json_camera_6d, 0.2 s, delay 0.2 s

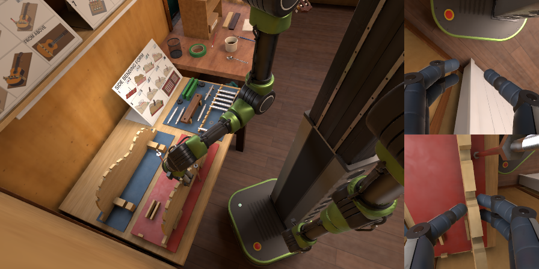R -79 191 970, 22 58 79, 90 18 -39, 13, tips 0 -15 144, 12 15 146, -12 15 146. L 432 491 1053, 10 56 82, 95 -31 9, 34, tips 0 26 146, 12 -25 147, -12 -25 147. Base. Camera 1846, -10 -55 -83
{"right": {"position": [-0.079, 0.191, 0.970], "rotation": [0.370, -0.796, 0.480, 0.902, 0.184, -0.390], "gripper": 0.013, "thumb": [0.000, -0.015, 0.144], "index": [0.012, 0.015, 0.146], "middle": [-0.012, 0.015, 0.146]}, "left": {"position": [0.432, 0.491, 1.053], "rotation": [-0.304, -0.772, 0.558, 0.947, -0.309, 0.089], "gripper": 0.034, "thumb": [0.000, 0.026, 0.146], "index": [0.012, -0.025, 0.147], "middle": [-0.012, -0.025, 0.147]}, "base": [0.000, 0.000, 0.000]}

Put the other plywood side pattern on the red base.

{"right": {"position": [-0.079, 0.191, 0.971], "rotation": [0.369, -0.796, 0.479, 0.902, 0.183, -0.391], "gripper": 0.030, "thumb": [0.000, -0.024, 0.145], "index": [0.012, 0.023, 0.146], "middle": [-0.012, 0.022, 0.146]}, "left": {"position": [0.432, 0.491, 1.052], "rotation": [-0.304, -0.772, 0.558, 0.947, -0.310, 0.088], "gripper": 0.034, "thumb": [0.000, 0.026, 0.146], "index": [0.012, -0.025, 0.147], "middle": [-0.012, -0.025, 0.147]}, "base": [0.000, 0.000, 0.000]}
